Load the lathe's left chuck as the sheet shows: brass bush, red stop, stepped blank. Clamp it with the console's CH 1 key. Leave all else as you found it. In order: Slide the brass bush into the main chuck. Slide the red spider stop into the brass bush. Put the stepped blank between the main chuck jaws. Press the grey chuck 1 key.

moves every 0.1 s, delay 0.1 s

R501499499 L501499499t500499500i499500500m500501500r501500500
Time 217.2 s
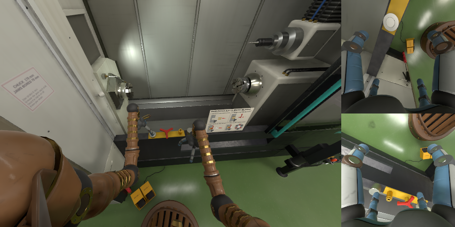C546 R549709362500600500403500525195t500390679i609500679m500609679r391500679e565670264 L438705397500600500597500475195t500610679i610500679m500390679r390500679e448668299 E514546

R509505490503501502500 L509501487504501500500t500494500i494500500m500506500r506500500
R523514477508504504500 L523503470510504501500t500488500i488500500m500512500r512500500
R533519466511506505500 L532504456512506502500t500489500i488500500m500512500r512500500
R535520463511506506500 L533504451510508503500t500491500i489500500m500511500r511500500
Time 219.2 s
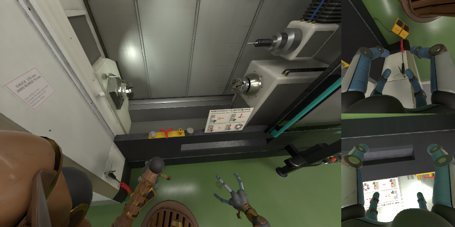C546 R611750304481557580434432532195t500390679i610500679m500609679r391500679e550667190 L467717314474596509543520412079t500555679i544500679m500456679r456500679e433668220 E514546

R528520472514508507500 Lt500487500i494500500m500506500r506500500
R528520472514508507500 Lt500487500
R521515479511506505500 Lt500495498i490500497m500510497r511500497
R509507491 Lt500498500i498500500m500502500r502500500
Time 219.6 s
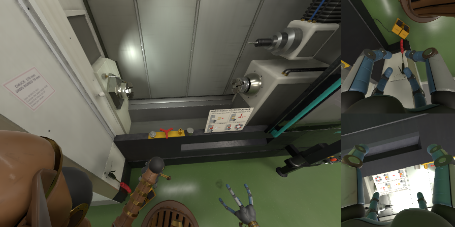C546 R623758292486536592446419523195t500390679i610500679m500609679r391500679e553671197 L467717314474596509543520412055t500539679i537500679m500463679r463500679e432668220 E514546

Lt500498500
R498500500499500500500 Li503500501m500497501r497500501
hold
Lr499500500
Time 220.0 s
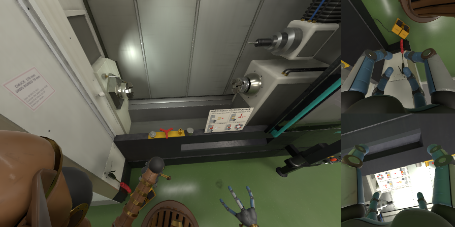C546 R625759291487534593447418522195t500390679i610500679m500609679r391500679e555672200 L467717314474596509543520412051t500536679i535500679m500465679r465500679e432668220 E514546

hold
hold
R499499500
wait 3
B504499499
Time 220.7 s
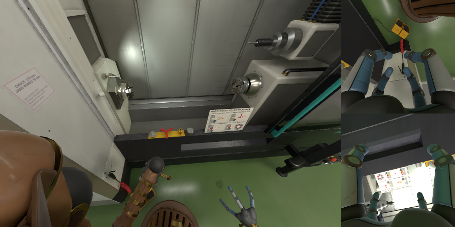C546 R624759291487534593447418522195t500390679i610500679m500609679r391500679e555672200 L467717314474596509543520412052t500536679i536500679m500464679r464500679e432668220 E514546

B511499498
B518498497
B525497496
B533495495
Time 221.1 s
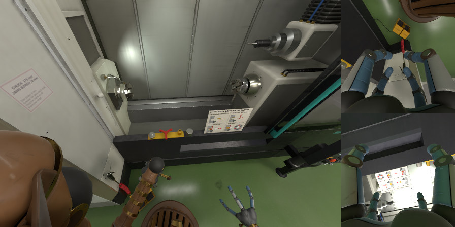C546 R625759292487534593446418522195t500390679i610500679m500609679r391500679e556672201 L467717314474596509543520412052t500536679i536500679m500464679r464500679e433668221 E514546

B540494494
R500500501 B545494493
B549493493
B554492492
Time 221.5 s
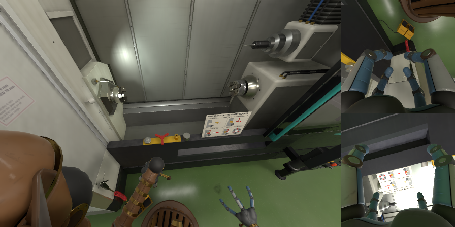C546 R624759292487534593446418522195t500390679i610500679m500609679r391500679e555672200 L467717314474596509543520412052t500536679i536500679m500464679r464500679e432668220 E514546

B558492491
B561492490
B563491490
B564491490
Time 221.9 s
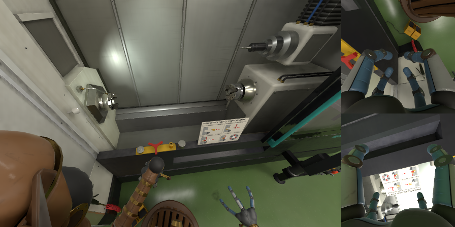C546 R624759292487534593446418522195t500390679i610500679m500609679r391500679e555672200 L467717314474596509543520412052t500536679i536500679m500464679r464500679e433668220 E514546

B563491490
B563491490
B561492491
B559492491
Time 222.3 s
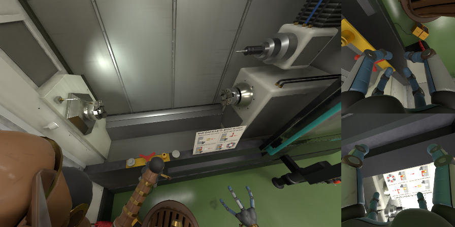C546 R624759291487534593446418522195t500390679i610500679m500609679r391500679e555672200 L467717313474596509543520412052t500536679i536500679m500464679r464500679e432668220 E514546

B555492491
B551493492
B546494493
B541494494
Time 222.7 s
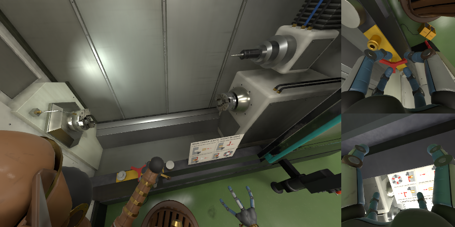C546 R624759291487534593447418522195t500390679i610500679m500609679r391500679e555672199 L467717313474596508543519412052t500536679i536500679m500464679r464500679e432668219 E514546

B534495494
B527496495
B520497497
B513499498
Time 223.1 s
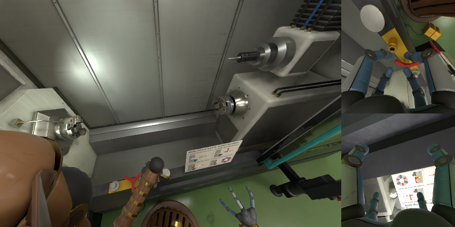C546 R624759291487534593447418522195t500390679i610500679m500609679r391500679e554672199 L467717313474596508543519412052t500536679i536500679m500464679r464500679e432668219 E514546

B506500499
L498500499500500500500
hold
hold
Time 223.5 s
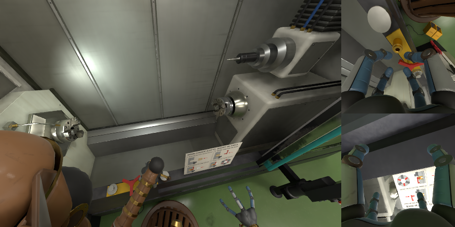C546 R624759291487534593446418522195t500390679i610500679m500609679r391500679e555672199 L467717313474596508543519412052t500536679i536500679m500464679r464500679e432668219 E514546

hold
hold
L500508501
L499515500
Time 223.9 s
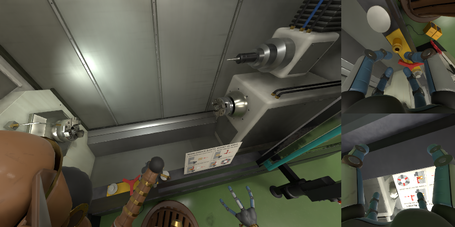C546 R624759291487534593447418522195t500390679i610500679m500609679r391500679e555672200 L467717314474596508543519412052t500536679i536500679m500464679r464500679e432668220 E514546

L499518500
L499517500
L499517501
L500517501
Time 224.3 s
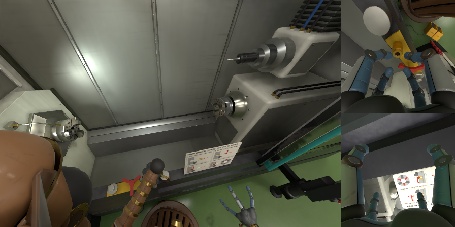C546 R624759291487534593446418522195t500390679i610500679m500609679r391500679e555672200 L467724314474596508543519412052t500536679i536500679m500464679r464500679e432668220 E514546

L500517501
L500518500
L499517500
L499516500
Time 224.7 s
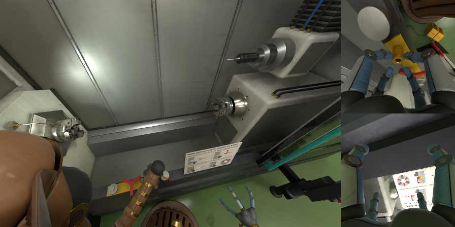C546 R624759291487534593447418522195t500390679i610500679m500609679r391500679e555672200 L467732314474596508543519412052t500536679i536500679m500464679r464500679e433668219 E514546

L500510500
hold
hold
hold
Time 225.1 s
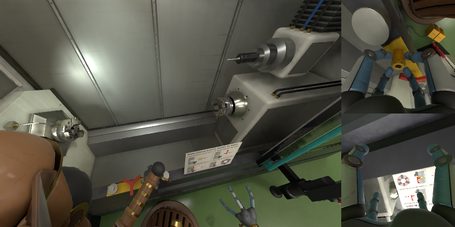C546 R624759291487534593447418522195t500390679i610500679m500609679r391500679e555672200 L467737315474596508543519412052t500536679i536500679m500464679r464500679e433668219 E514546

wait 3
L498499500
hold
L499500499
hold
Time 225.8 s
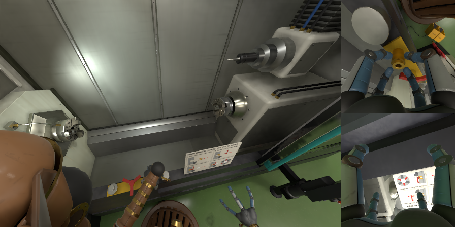C546 R624759291487534593447418522195t500390679i610500679m500609679r391500679e555672200 L467737314474596508543519412052t500536679i536500679m500464679r464500679e433667219 E514546

hold
L500500500
Lt500497500i497500500m500503500r503500500
Lt500495500i495500500m500505500r505500500
Lt500495500i495500500m500505500r505500500
Lt500495500i495500500m500505500r506500500
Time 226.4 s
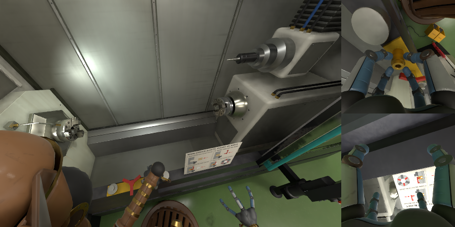C546 R624759291487534593447418522195t500390679i610500679m500609679r391500679e555672200 L467737314474596508543519412045t500532679i533500679m500468679r467500679e433667219 E514546

Lt500495500i495500500m500505500r506500500
Lt500495500i495500500m500505500r506500500
Lt500501500i500500499m500502500r501500500
Lt500491495i487500493m500513493r513500493
L499501500t500482490i475500486m500524486r525500485
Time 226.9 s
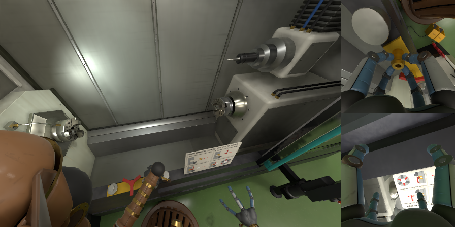C546 R624759291487534593447418522195t500390679i610500679m500609679r391500679e555672200 L467736314474596508543519412038t500530680i530500679m500471680r472500680e433667219 E514546

Lt500476486i467500480m500532480r533500479
Lt500477487m501529483r530500482
Li468501481r529500483
Lr525501486
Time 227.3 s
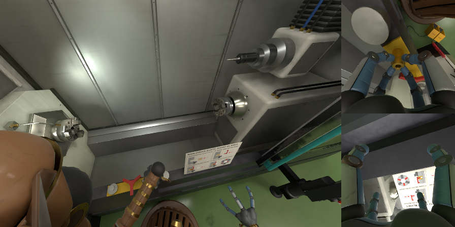C546 R624759291487534593447418522195t500390679i610500679m500609679r391500679e555672200 L467736314473596508543520412032t500527678i527500678m500475677r477499676e433667219 E514546

hold
hold
L500490500
L500477502502501499500
L499461507506501500500
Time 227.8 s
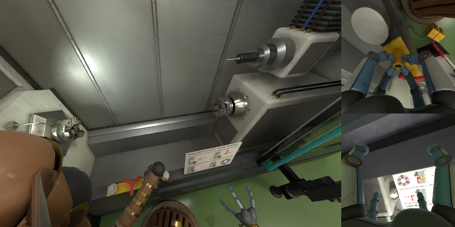C546 R624759291487534593447418522195t500390679i610500679m500609679r391500679e555672200 L467735314473596508543519412032t500527678i527501678m500475677r477499677e433668219 E514546

L497450512509501502500
L490453522510499506500r525503485
L482464531509496510500
L477476539507494514500
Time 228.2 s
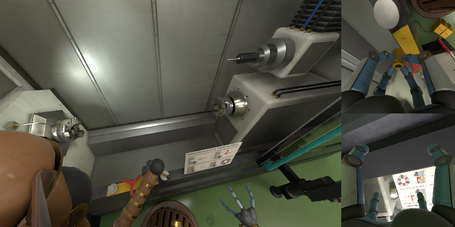C546 R624759291487534593446418522195t500390679i610500679m500609679r391500679e555672200 L465717321470593520541531414032t500527678i527501678m500475677r477499677e432668220 E514546

L473484543506492516500
L471486544506491517500
L470486543505491517500
L470486542505490516500
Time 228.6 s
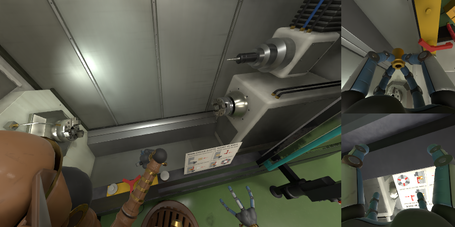C546 R624759291487534593446419522195t500390679i610500679m500609679r391500679e555672199 L453708339448582523542548423032t500527678i527501678m500475677r477500677e438673234 E514546

L469486541504490516500
L469486541503490517500
L468486540502490517500
L467486539502490517500
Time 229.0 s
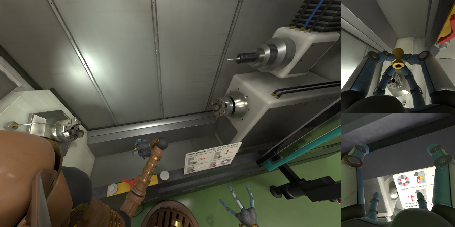C546 R624759291487534593446419522195t500390679i610500679m500609679r391500679e555672199 L439702357427566518539562432032t500527678i527501678m501475677r477500677e446676253 E514546

L466486538501490516500
L464486535500490516500
L463486533499491517500t501477487i468498481m500527484r525502486
L462486531498491517500
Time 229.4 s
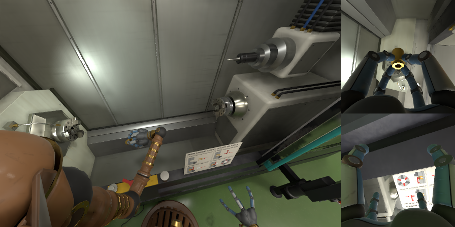C546 R624759291487534593446419522195t500390679i610500679m500609679r391500679e555672199 L424696373411546505533571438032t500527678i527501678m501475677r477501677e452675272 E514546

L461485529498492517500
L458485525497492517500
L456486521496493517500
L454486517495494517500
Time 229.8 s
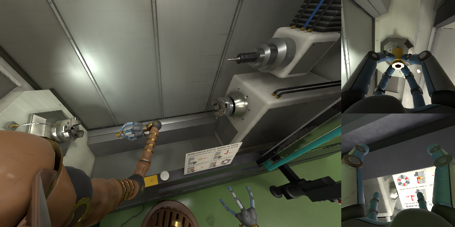C546 R624759291487534593446419522195t500390679i610500679m500609679r391500679e555671199 L406689385403522490523576439032t500527678i527501678m502475677r476501678e455671290 E514546

L452486514494495518500
L450486509493496518500
L448486504493498518500
L447486499493499517500
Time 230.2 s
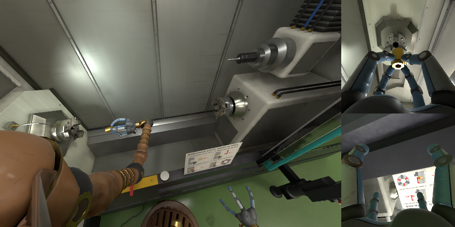C546 R624759290487534593446419522195t500390679i610500679m500609679r391500679e555671199 L385682392402495480509574434032t500527678i527501678m502475677r476501678e452667303 E514546

L447487495493499516500
L450490493494500512500
L454494492496501508500
L458496491498501504500
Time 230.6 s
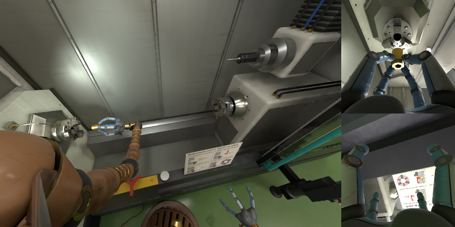C546 R624758290487534593446419522195t500390679i610500679m500609679r391500679e555671199 L363676391406471479495568427032t500527678i527501678m501475677r476501678e444665307 E514546

L463498491
L478498493t501477487i468498480m499528484r526502485
Lt501477487
Lt501477487
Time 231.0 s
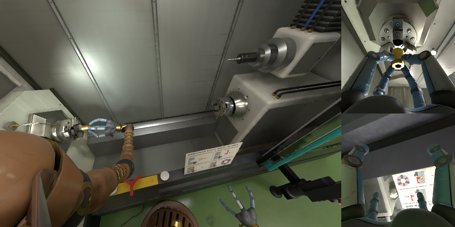C546 R625758291487534593446419522195t500390679i610500679m500609679r391500679e556672199 L348676388407468480493567426032t500527678i527501678m501475677r476501678e439665306 E514546

L501498499t501477487i467499480
L500498499500500501500t501477487m499528483
Lt501477487
L492497497t502477487
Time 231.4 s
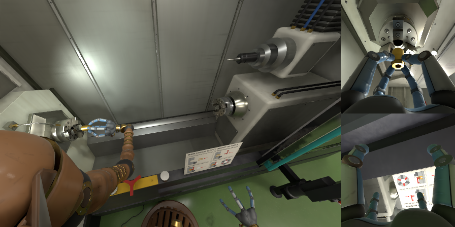C546 R624759291487534593446419522195t500390679i610500679m500609679r391500679e555672199 L348676388407468481492567426032t500527678i527501678m501475678r476501678e439665306 E514546

L477496494500499502500t502477487
L468496492t502477487m498528484
L471497493t502477487r526501485
L478498494t502477487
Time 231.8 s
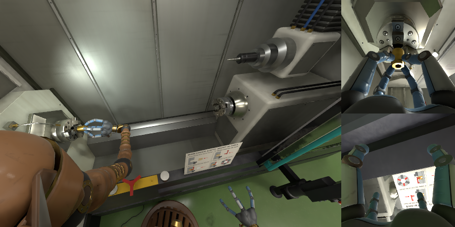C546 R624759291487534593446419522195t500390679i610500679m500609679r391500679e555671199 L339675387408467480492567426032t500527678i527501678m501475678r476501678e435664308 E514546

L484497495t502477487
L488497496t502477487
L490497496t502477487
L492498496500500501500t502477487
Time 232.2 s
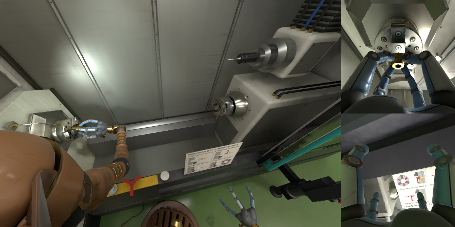C546 R625758291487534593446419522195t500390679i610500679m500609679r391500679e556672199 L331675385408467480492567426032t500527678i527501678m501475678r476501678e433663308 E514546

L493498497499500502500t502477487m498528483
L494499497499500504500t502477487
L494500497499501505500t502477487
L495500497499501505500t502477487
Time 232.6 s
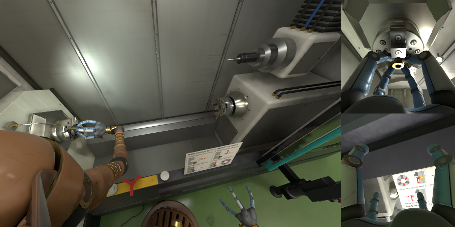C546 R625758291487534593446419522195t500390679i610500679m500609679r391500679e555672199 L328676384409464480491566425032t500527678i527501678m501475678r476501678e430662309 E514546

L495500497499500504500t502477486
L495499498500500503500t502477487
L494499498500500502500t502478487
L494499498t502478488r526500485
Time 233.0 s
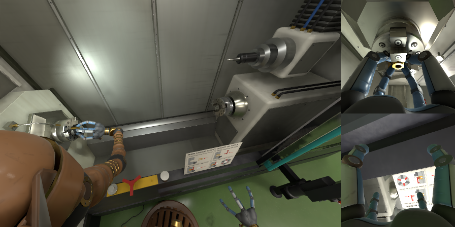C546 R624759291487534593446419522195t500390679i610500679m500609679r391500679e555672199 L326676384411459481486564425032t500527678i527500678m500475678r475501678e427660312 E514546

L494499498500500501500t502478488
Lt502478488
Lt502478487
Lt502478487
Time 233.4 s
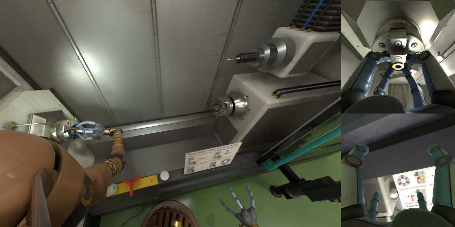C546 R624759291487534593447418522195t500390679i610500679m500609679r391500679e555672199 L325676384412457481486564424032t500526677i526500677m500475678r475501678e426660313 E514546

L497499498t501489494i483500491m500515492r514500493
L499499499500500500500t500500501i499500500m500501500r501500500
L500500500t500501500i501500500m500499500r499500500
Lt500502500i501500500m500499500r499500500
L499499499t500502499i502500499m501498499r499500499
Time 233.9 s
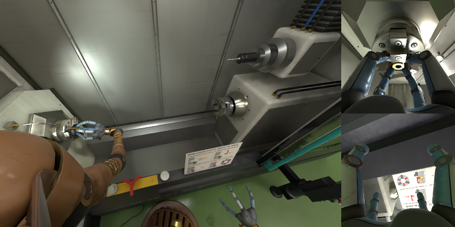C546 R624759291487534593446419522195t500390679i610500679m500609679r391500679e555672199 L326677384412457481486564424035t500528678i528500678m499473678r472501679e427660313 E514546

Lt500502500i502500500m501497500r498500500
L500500499t500504500i504500500m501495500r496500500
L501500499i503500500m501494500r495500500
Lt500503500i502500500m502494501
L502500499t500501500m502494501r496501500
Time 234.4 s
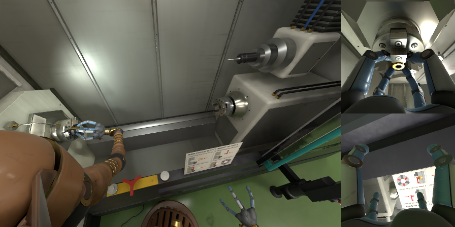C546 R625759291487534593446419522195t500390679i610500679m500609679r391500679e555672199 L326677384412457481485564424042t500533678i531500678m498471677r470500678e427659313 E514546

L505500500t500499500r497501501
L509499500m502495502
L511499501r501500500
L513499501499500499500m500501500r502500500
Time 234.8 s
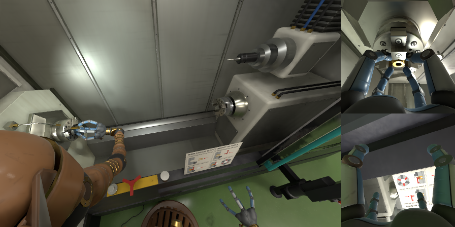C546 R625759291487534593446419522195t500390679i610500679m500609679r391500679e555672199 L329677385412457481485564424047t500533678i532500678m500466678r467501678e428660313 E514546

L514498501498500496500m499503499
L515498501497500491500t500499499
L516497502495500488500m499501500r499500500e522512483
L516497501494500487500t500500501i501500501m500499501r498499501
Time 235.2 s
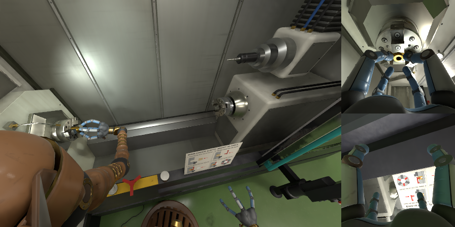C546 R625759291487534593446419522195t500390679i610500679m500609679r391500679e555672199 L335677386408465483492562422044t500532677i532500678m500468678r469501678e433663308 E514546

L513498501496500490500t500502501i502500501m500498501r497499500
Lt500502501i502500501
L501499499500500499500
hold
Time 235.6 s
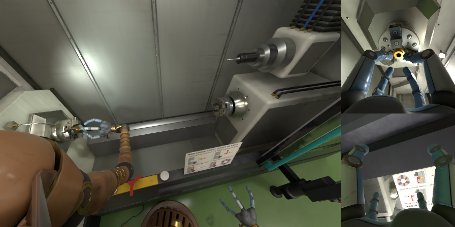C546 R624759291487534593446419522195t500390679i610500679m500609679r391500679e555672199 L338677387404476484499558419047t500534678i533500678m500467679r466500678e438666303 E514546

L500499499i501500500
L500499499
Lt500501501i502500501m500499501r499500501
Lt500511504i516500505m500488503r483500506
Lt500531507i551500507m500464507r445500506
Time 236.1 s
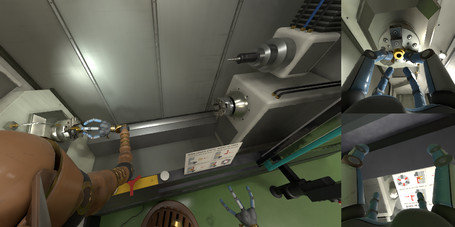C546 R624759291487534593446419522195t500390679i610500679m500609679r391500679e555672199 L338677387404476484499558419048t500534679i534500679m500466679r466500678e439666303 E514546

Lt500554505i578500497m500444503r417500494
Lt500556498i585500480m500441497r419500482
Lt500541494m501456493r440500474
Lt500523494
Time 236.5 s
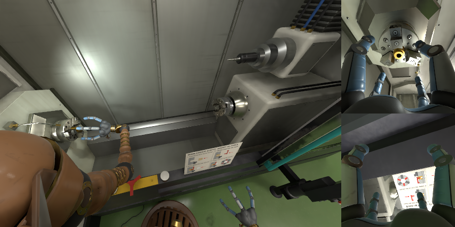C546 R624759291487534593446419522195t500390679i610500679m500609679r391500679e555672199 L338677387404476484499558419152t500587685i609500680m499414684r388500679e439666303 E514546

Lt500512496i516500489r485500489
Li511500491m500497499r493500494
Lt500503499i508500493
L500499497t500499500
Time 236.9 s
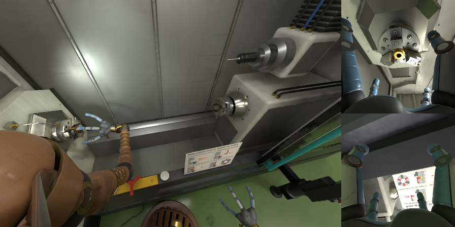C546 R624759291487534593446419522195t500390679i610500679m500609679r391500679e555672199 L338677387404476484499558419195t500611679i642500661m500391679r355500658e439666303 E514546

L501506483499500497500r497500497
L502514465497500492500r495500496
L502518454496500490500
L502517453496500490500r497500497
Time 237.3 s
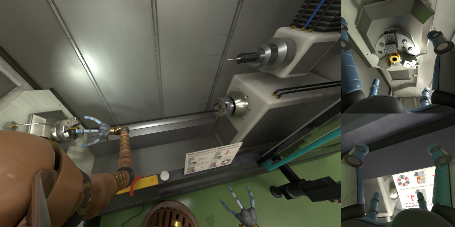C546 R625759290487534593446419522195t500390679i610500679m500609679r391500679e555671198 L339681379403481485502556417195t500610679i646500657m500391679r357500660e441670294 E514546

L500516457496499491500
L497515463497499493500
L492510475498499496500
L486503488499500498500
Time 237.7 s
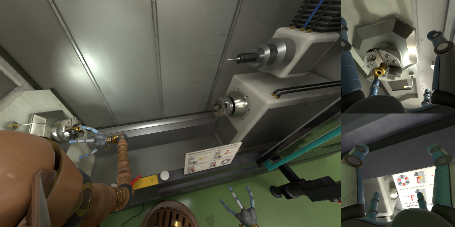C546 R624759291487534593446419522195t500390679i610500679m500609679r391500679e555672200 L338689362401494485510550414195t500609679i646500657m500391679r354500657e443675276 E514546

L485500495
L486499495
L487499496
L487499496
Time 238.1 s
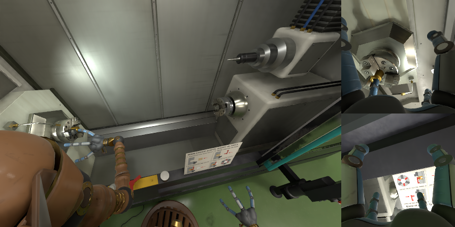C546 R624759291487534593446419522195t500390679i610500679m500609679r391500679e555672199 L333690358401496486510549414195t500609679i646500657m500390679r354500657e443675274 E514546

L488499496
L489499496m501502501
L491500497
L493500498
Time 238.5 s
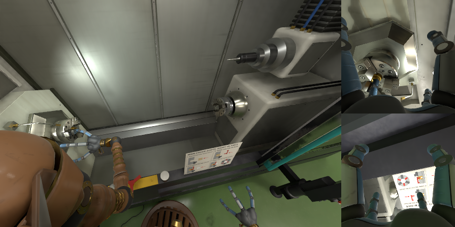C546 R624759291487534593446419522195t500390679i610500679m500609679r391500679e555672199 L328689357401495486510549414195t500609679i646500657m500389678r354500657e442675275 E514546

L494500497m500503501
L495500497
L496500498
Lm501504502
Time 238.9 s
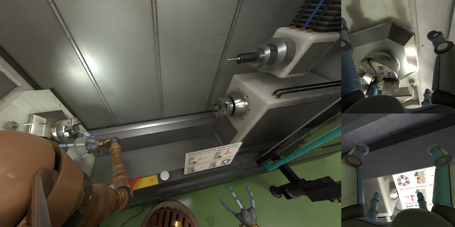C546 R624759291487534593446419522195t500390679i610500679m500609679r391500679e555672199 L325690357401495487509549414195t500609679i646500657m499389678r354500657e442675275 E514546

L497499498
hold
L499500498m501505502
L516500502m501505502
